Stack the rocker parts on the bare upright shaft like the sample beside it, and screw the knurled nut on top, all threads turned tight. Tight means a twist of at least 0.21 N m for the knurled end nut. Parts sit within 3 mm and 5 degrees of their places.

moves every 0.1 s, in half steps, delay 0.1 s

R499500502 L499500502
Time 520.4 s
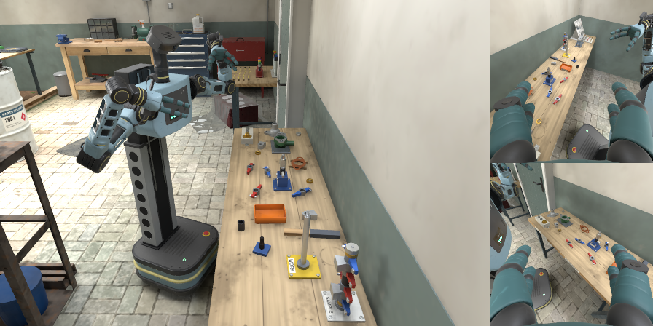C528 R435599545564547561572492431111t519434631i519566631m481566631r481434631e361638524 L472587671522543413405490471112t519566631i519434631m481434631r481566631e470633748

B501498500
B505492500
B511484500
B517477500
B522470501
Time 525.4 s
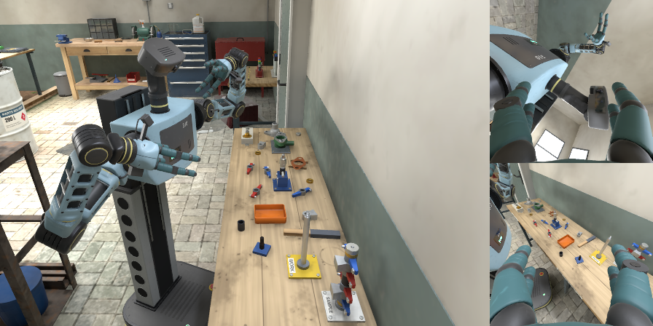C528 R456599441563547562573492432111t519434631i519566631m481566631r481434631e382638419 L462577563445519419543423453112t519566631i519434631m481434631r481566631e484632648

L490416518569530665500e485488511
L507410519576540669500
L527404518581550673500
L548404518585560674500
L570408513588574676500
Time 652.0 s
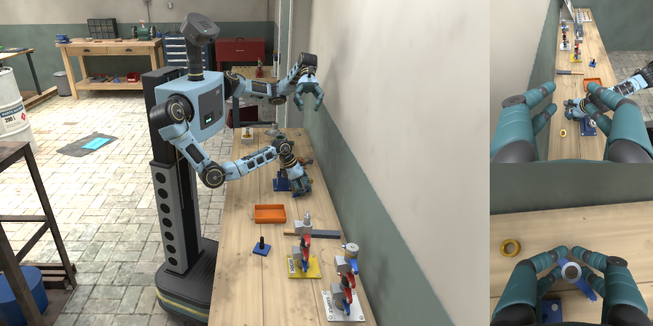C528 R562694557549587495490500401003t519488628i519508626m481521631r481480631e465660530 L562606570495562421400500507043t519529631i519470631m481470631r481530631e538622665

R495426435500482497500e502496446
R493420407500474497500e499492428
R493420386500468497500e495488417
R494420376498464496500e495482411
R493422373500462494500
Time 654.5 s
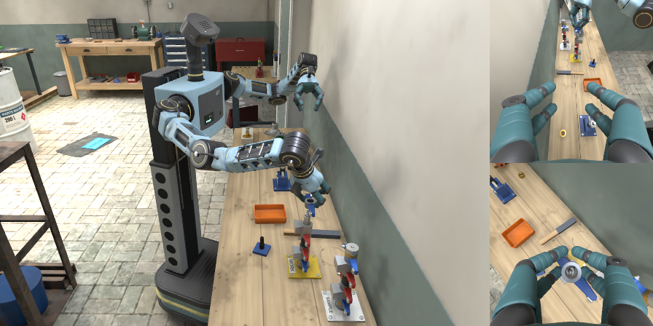C528 R547636454533586538575500434003t519488628i519508626m481521631r481480631e472613478 L561606570495562421400500507043t519529631i519470631m481470631r481530631e538622665

hold
hold
hold
R496498502
hold
hold
hold
R497498503
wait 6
R491514498498502499500
R488530495498504499500
R488540495
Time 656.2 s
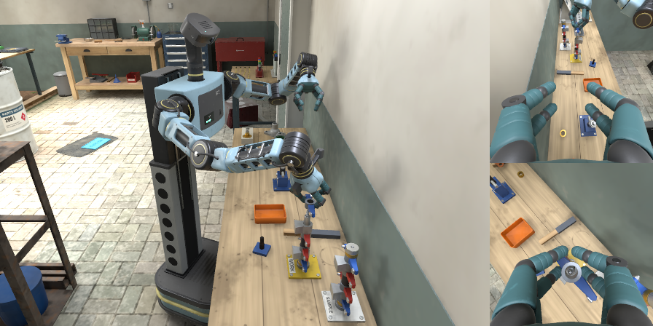C528 R547638453533587537574500433003t519488628i519508626m481521631r481480631e470616477 L561606570495562421400500507043t519529631i519470631m481470631r481530631e538622665

R491538498500502500500
R494536500
R496536502
R497538503
R497536503r500514495
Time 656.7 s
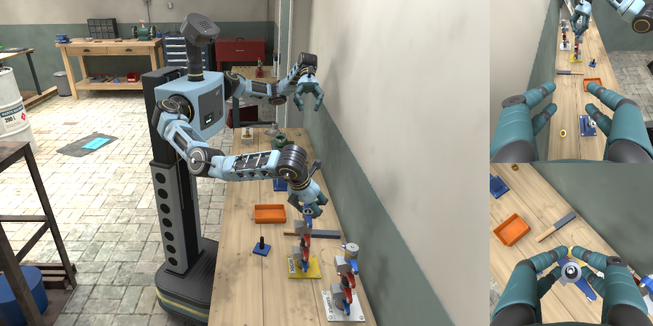C528 R546646453534586537574500432003t519488628i519508626m481521631r481479631e469620477 L561606570495562421400500507043t519529631i519470631m481470631r481530631e538622665

R496528502t500496501i500505502m500491497r500509497
R496516502t500488502i500515504m500501499r500499499
R496504502t500483503i500521505m500508500r500492500
R497498503t500486502m500510500r500491500
R499496502m500509501r500491501
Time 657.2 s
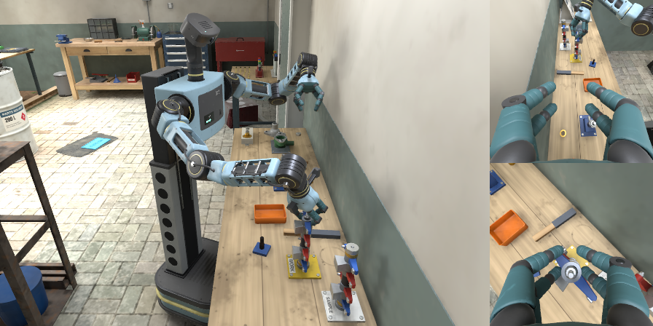C528 R546651453534586537574500432030t519476630i519522630m481524630r481476631e468622478 L561606570495562421400500507043t519529631i519470631m481470631r481530631e538622665

R497494500m500505500r500495500
R490482494m500501500r500498500
R479470485t500499500
R465466470i500501500
R454470458
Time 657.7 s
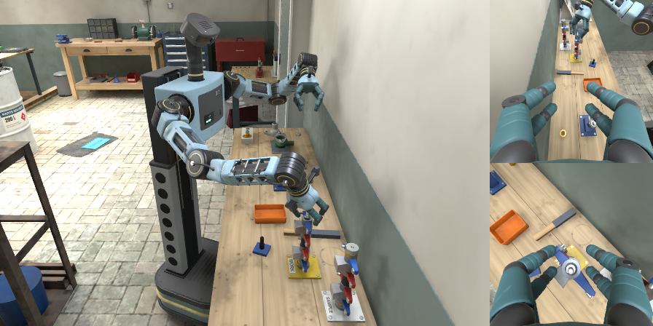C528 R544648451534587537574500432042t519471631i519529631m481530631r481470631e467620476 L561606570495562421400500507043t519529631i519470631m481470631r481530631e538622665

R454478455
R460484460
R474490475
hold
hold
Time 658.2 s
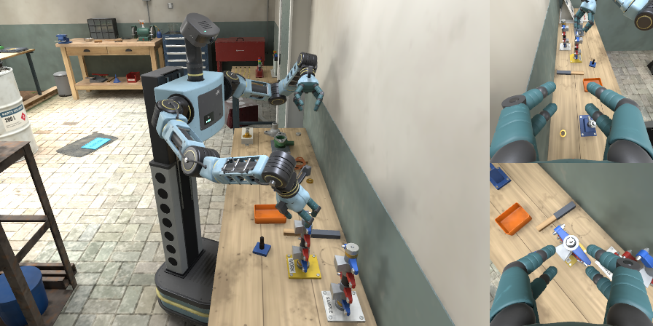C528 R537644443534586537574500432043t519470631i519529631m481530631r481470631e465617474 L561606570495562421400500507043t519529631i519470631m481470631r481530631e538622665

hold
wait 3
R498498506
R496498507
hold
hold
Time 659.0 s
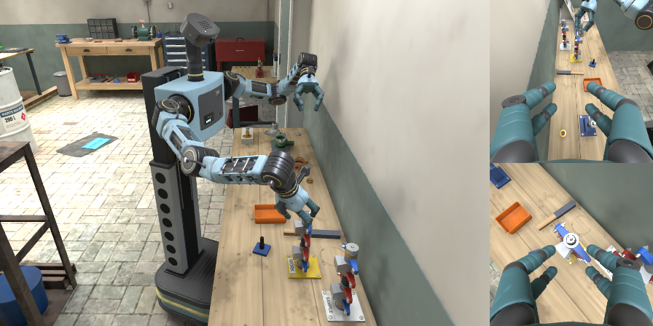C528 R537644443534587537574500432043t519470631i519529631m481530631r481470631e464618474 L561606570495562421400500507043t519529631i519470631m481470631r481530631e538622665

hold
R493480533503504497500i500501500
R488464566505512494500e453552494
R483450602508520488500e422564486
R483448628512528486500e402554482
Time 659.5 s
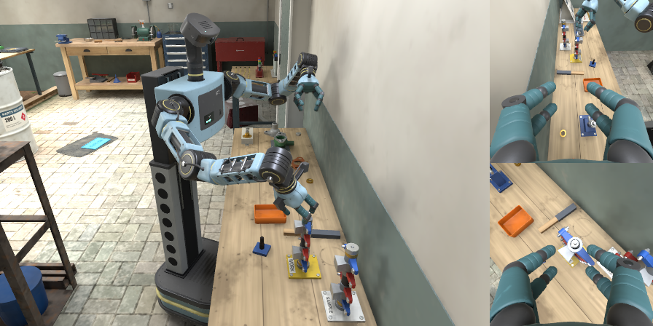C528 R536641449537585536571499429043t519470631i519530631m481530631r481470631e458625473 L562606570495562421400500507043t519529631i519470631m481470631r481530631e538622665

R488458648516534482500e406554490
R499470657518538482500
R510486659520544477500
R520500657518546476500
R528516654517546475500
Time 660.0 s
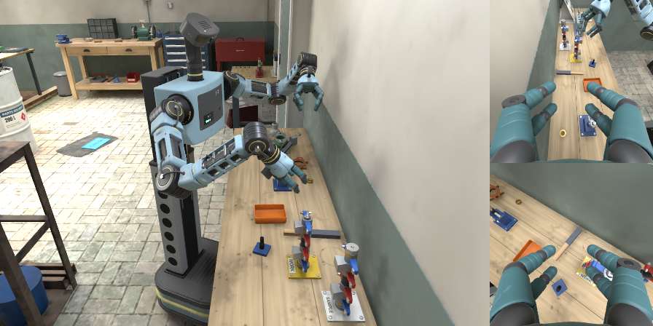C528 R536634478557576529548498412044t519470631i519530631m481530631r481470631e442637473 L561606570495562421400500507043t519529631i519470631m481470631r481530631e538622665

R535526652515544473500e491576553
R542538647515538473500e507582569
R546546643514530472500e513580580
R548554637509520474500
R548562634508512475500
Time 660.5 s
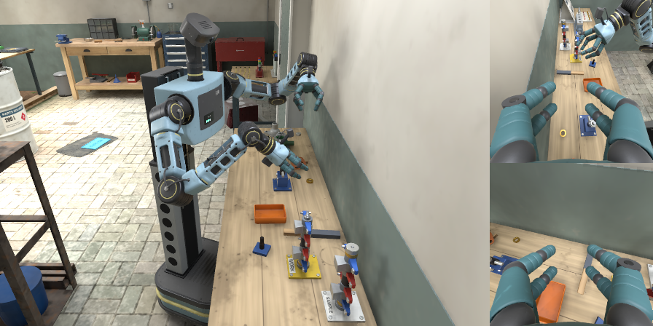C528 R545641508576562517521501402044t519470631i519530631m481530631r481470631e442653487 L561606570495562421400500507043t519529631i519470631m481470631r481530631e538622665

R550568632505500478500
R549574630506488481500
R548578628503476484500
R546582627502464486500e521516540
R543582627502452489500
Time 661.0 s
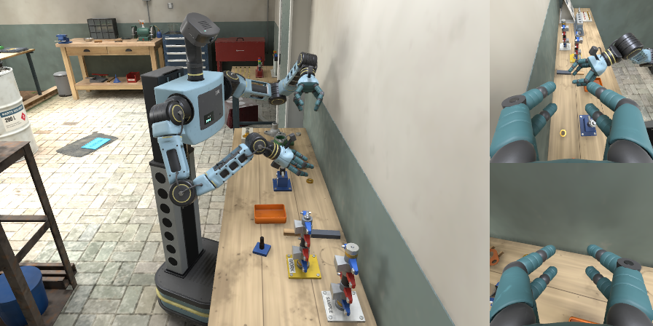C528 R556656535583551523526502403044t519470631i519530631m481530631r481470631e445661501 L561606570495562421400500507043t519529631i519470631m481470631r481530631e538622665

R540582625502442491500
R537578619500436494500
R534574614500432497500
R531568608500432497500
R527562600500434500500
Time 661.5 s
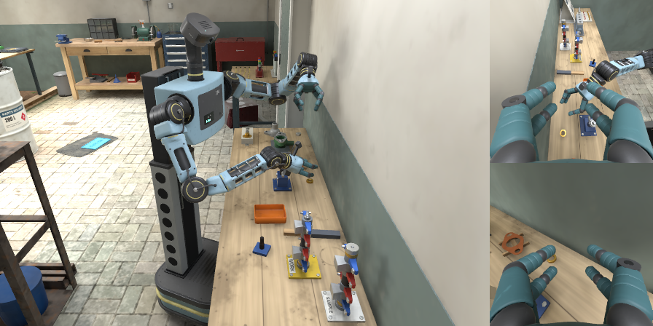C528 R564672562568547556563500423044t519470631i519530631m481530631r481470631e458657503 L561606570495562421400500507043t519529631i519470631m481470631r481530631e538622665

R522550585500440500500
R517538570500450500500
R509522545500468500500
hold
hold
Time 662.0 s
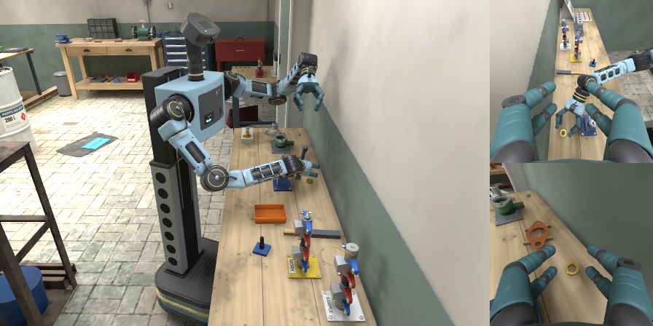C528 R568681578545547576586500449044t519470631i519530631m481530631r481470631e471653510 L562606570495562421400500507043t519529631i519470631m481470631r481530631e538622665

hold
hold
hold
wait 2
R497498497
R497498495
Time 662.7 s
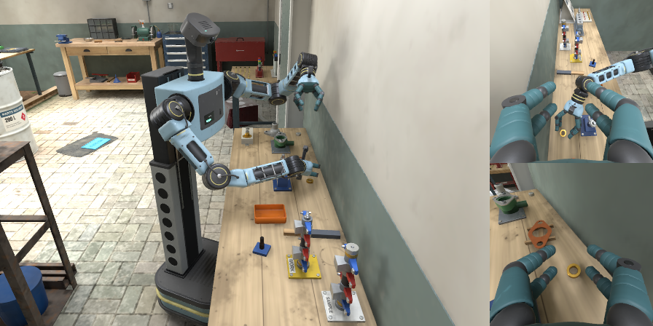C528 R568682579543547577587500451044t519470631i519530631m481530631r481470631e472652511 L562606570495562421400500507043t519529631i519470631m481470631r481530631e538622665

hold
hold
hold
hold
R506514511
R516530522
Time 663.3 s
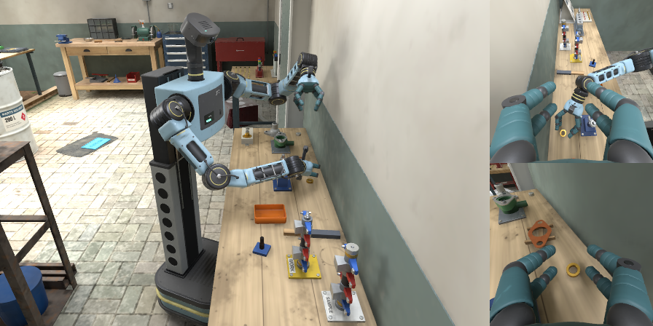C528 R568682579543547577587500451044t519470631i519530631m481530631r481470631e472652512 L561606570495562421400500507043t519529631i519470631m481470631r481530631e538622665

R519546527
R519552524
R511552515498500499500
R502544507t500506500i500494500m500495500r500506500
R497530500t500512500i500488500m500489500r500512500
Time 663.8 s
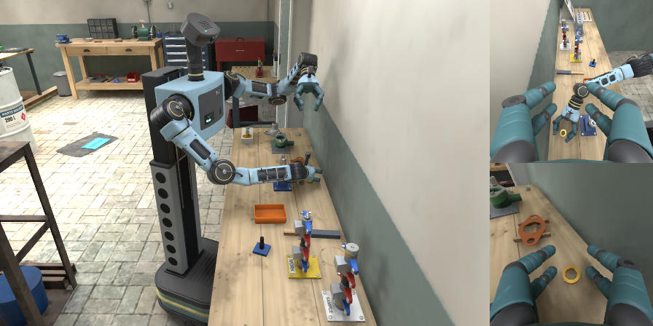C528 R572693583543547577587500451042t519471631i519530631m481529631r481470631e475652520 L562606570495562421400500507043t519529631i519470631m481470631r481530631e538622665

R497516500i500488500m500489500
R498508499i500489500m500489500r500511500
R498504499t500501499i500496498m500496499r500504498
Rt500503498i500493497m500491497r500510497
Rt500507497i500488494m500485494r500516494
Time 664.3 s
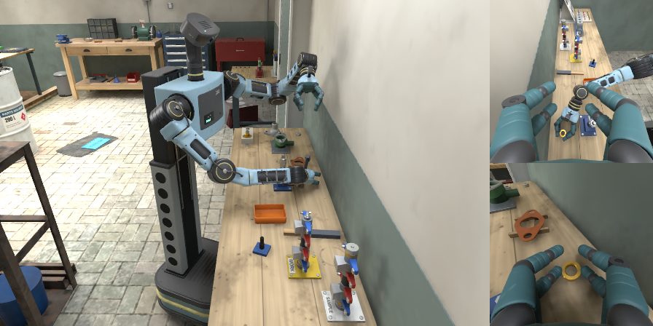C528 R572695583543547577587500451018t519482630i519517630m481522631r481478631e476652521 L561606570495562421400500507043t519529631i519470631m481470631r481530631e538622665

hold
Ri500492497
Ri500497499
hold
Ri500501500
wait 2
R495480488
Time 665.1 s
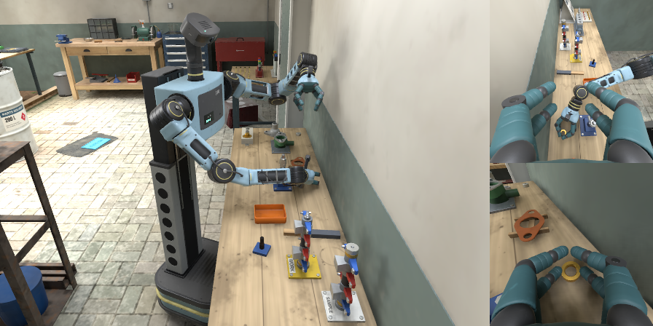C528 R572695583543547577587500451002t519488628i519507626m481520630r481478631e476652521 L561606570495562421400500507043t519529631i519470631m481470631r481530631e538622665

R491456474500502500500
R486430446501506498500
R480418416501508498500
R474416393501512498500
R471418380500514500500e453490407
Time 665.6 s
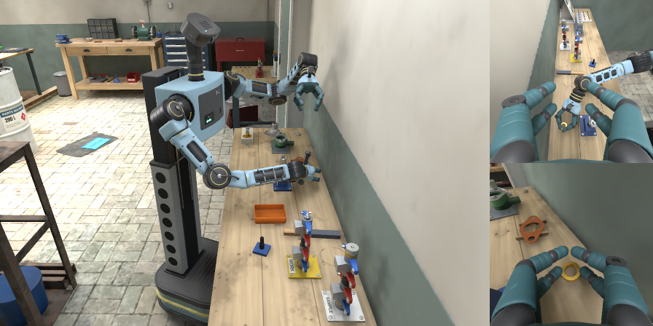C528 R570682571547547575585500447002t519489628i519507626m481520630r481478631e470653509 L561606570495562421400500507043t519529631i519470631m481470631r481530631e538622665

R469420373500514500500e451484407
R469422370500514500500
R469424368501516498500
R469426368501518498500
R467428366501518498500
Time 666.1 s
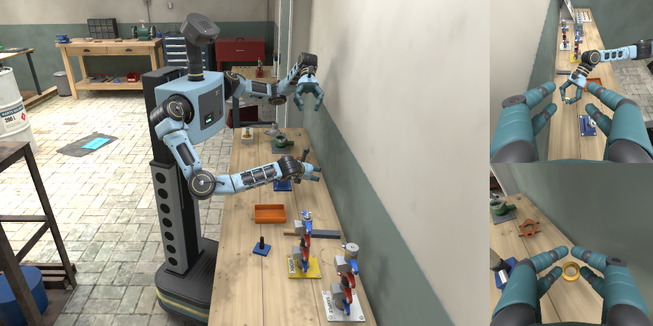C528 R564667544556547568578500437002t519489628i519507626m481520630r481478631e459649491 L561606570495562421400500507043t519529631i519470631m481470631r481530631e538622665

R467428366501518498500
R467430366500520500500
R467430366500520500500
R466430365500522500500
R466432365501522498500
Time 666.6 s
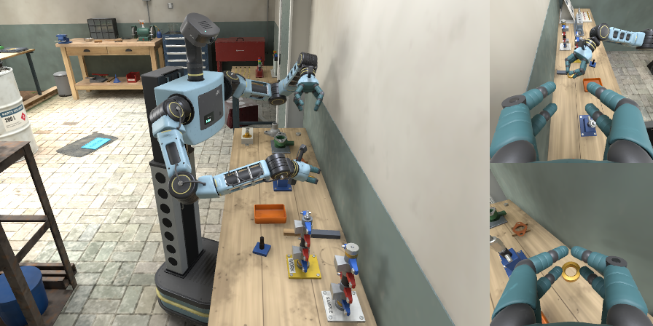C528 R558652516565547560568500427002t519489628i519507626m481520630r481478631e447643479 L561606570495562421400500507043t519529631i519470631m481470631r481530631e538622665

R466434365501524498500e452458458
R466436365501526498500
R464440364500526500500
R462444364500528500500
R463452362500528500500
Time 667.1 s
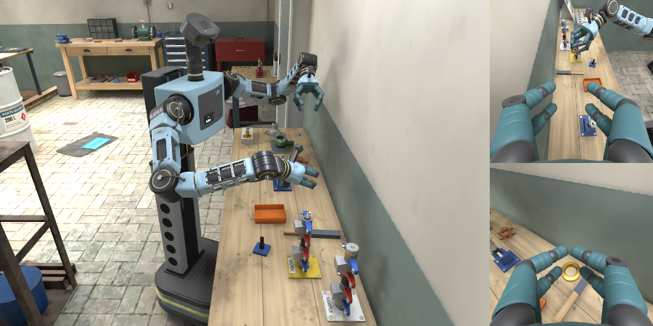C528 R551640486575546547553500415002t519489628i519507626m481520630r481478631e437635471 L561606570495562421400500507043t519529631i519470631m481470631r481530631e538622665

R461458361500530500500
R461470361500532500500
R462484367500532500500
R466500383499530502500
R473510406499524502500
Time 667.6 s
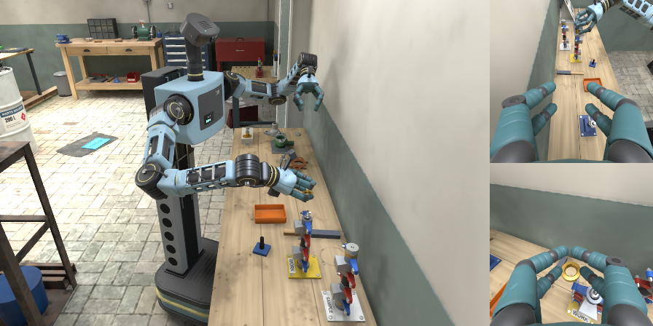C528 R544634457583546530534500406002t519489628i519507626m481520630r481478631e430629468 L561606570495562421400500507043t519529631i519470631m481470631r481530631e538622665

R483510440499516502500
hold
hold
R497500500498502499500
hold
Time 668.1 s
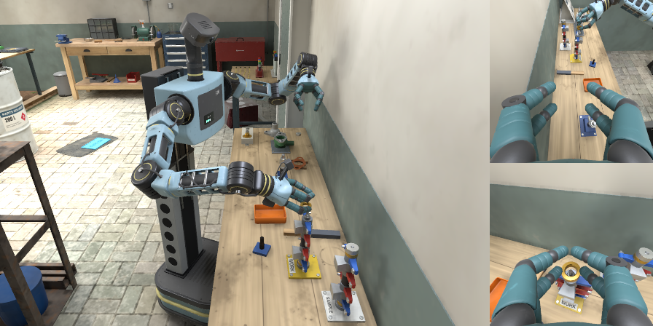C528 R542636449585547524527500404002t519489628i519507626m481520630r481478631e428629468 L561606570495562421400500507043t519529631i519470631m481470631r481530631e538622665

hold
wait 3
R499498504
R499498507
hold
hold
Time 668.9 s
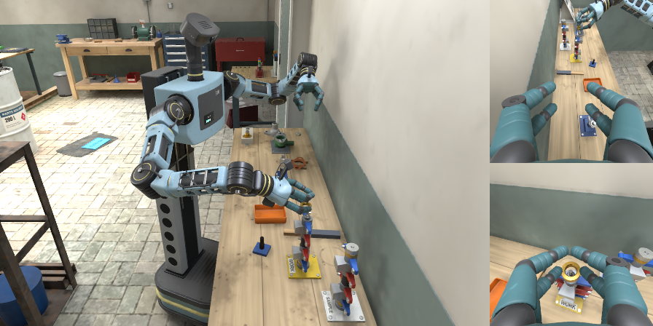C528 R542636450585547524527500404002t519489628i519507626m481520630r481478631e428629468 L561606570495562421400500507043t519529631i519470631m481470631r481530631e538622665

hold
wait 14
R505514504
R510528503
R510536503
R505536504
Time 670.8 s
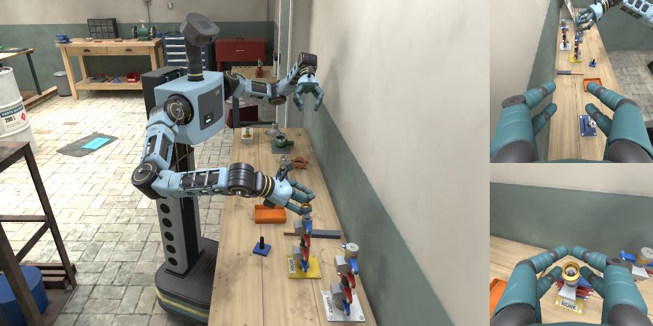C528 R544639450585547524527500404002t519489628i519507626m481520630r481478631e429630469 L561606570495562421400500507043t519529631i519470631m481470631r481530631e538622665

R500532503
R499528502
R499518502t500495501i500505502m500492497r500510496
R497512503t500487503i500515505m500502500r500500499
R497504503t500482503i500522505m500509501r500492500
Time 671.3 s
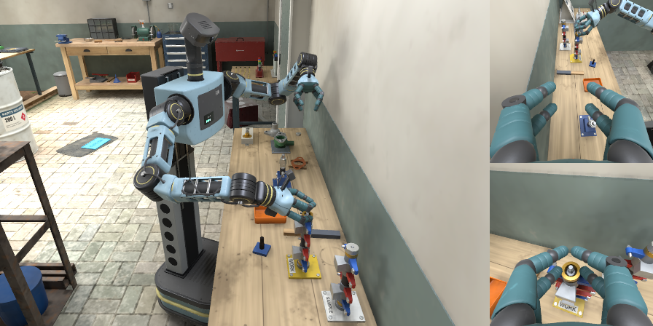C528 R544645450585547524527500404006t519487628i519509627m481521630r481478631e429632470 L561606570495562421400500507043t519529631i519470631m481470631r481530631e538622665

R497498503i500519504m500510501r500491501
Rm500509501r500491501
R496492502m500504500r500496500
R487480500
R476468495e482478490
